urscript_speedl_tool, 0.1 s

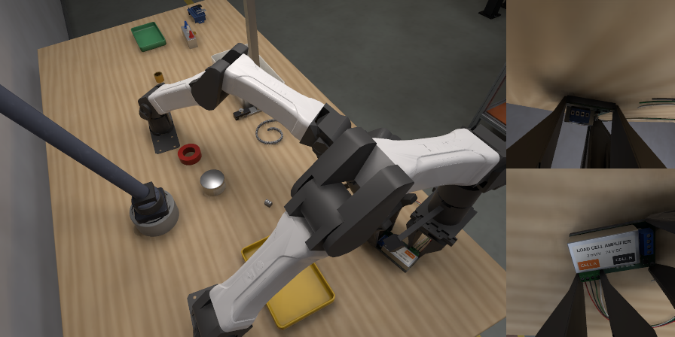R 266 621 283, 2 100 -1, -63 2 77, 19. L 208 633 326, 48 68 -55, 76 -1 65, 49. Camera 1497, -6 77 63, 100 8 0

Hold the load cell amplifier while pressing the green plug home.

speedl(in_tool([-0.002, -0.006, -0.023, 0.00, 0.00, 0.00]), a=5) # right
rq_move(224) # right
speedl(in_tool([-0.010, 0.002, 0.002, -0.01, -0.04, 0.01]), a=5) # left
rq_move(123) # left
